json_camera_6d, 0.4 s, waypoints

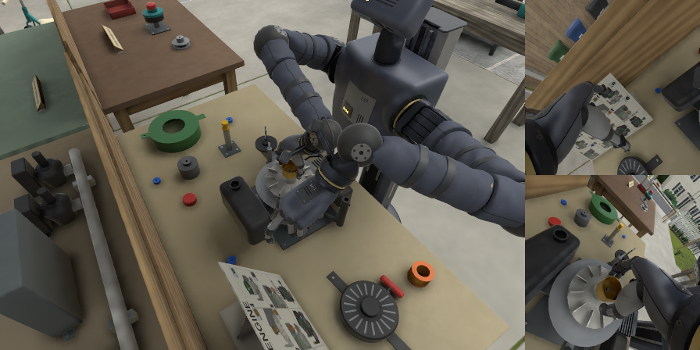R 82 -22 912, 4 65 76, -56 -62 56, 59, tips 15 10 124, 24 83 125, 6 84 125, -10 40 62, -22 40 56. L 68 102 651, 4 65 76, 91 -35 24, 96, tips 15 12 123, 23 -106 124, 6 -106 125, -10 -40 66, -21 -39 60. Base. Camera 1639, -4 -65 -76
{"right": {"position": [0.082, -0.022, 0.912], "rotation": [-0.830, 0.449, -0.332, -0.557, -0.617, 0.557], "gripper": 0.059, "thumb": [0.015, 0.010, 0.124], "index": [0.024, 0.083, 0.125], "middle": [0.006, 0.084, 0.125], "ring": [-0.010, 0.040, 0.062], "little": [-0.022, 0.040, 0.056]}, "left": {"position": [0.068, 0.102, 0.651], "rotation": [-0.420, -0.680, 0.600, 0.906, -0.345, 0.243], "gripper": 0.096, "thumb": [0.015, 0.012, 0.123], "index": [0.023, -0.106, 0.124], "middle": [0.006, -0.106, 0.125], "ring": [-0.010, -0.040, 0.066], "little": [-0.021, -0.039, 0.060]}, "base": [0.000, 0.000, 0.000]}

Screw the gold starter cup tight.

{"right": {"position": [0.082, -0.024, 0.911], "rotation": [-0.412, 0.708, -0.574, -0.910, -0.287, 0.299], "gripper": 0.058, "thumb": [0.015, 0.010, 0.124], "index": [0.024, 0.083, 0.125], "middle": [0.006, 0.083, 0.125], "ring": [-0.010, 0.041, 0.065], "little": [-0.022, 0.040, 0.059]}, "left": {"position": [0.068, 0.102, 0.652], "rotation": [-0.420, -0.680, 0.601, 0.906, -0.346, 0.243], "gripper": 0.096, "thumb": [0.015, 0.012, 0.123], "index": [0.023, -0.106, 0.124], "middle": [0.005, -0.106, 0.125], "ring": [-0.010, -0.040, 0.066], "little": [-0.021, -0.039, 0.060]}, "base": [0.000, 0.000, 0.000]}
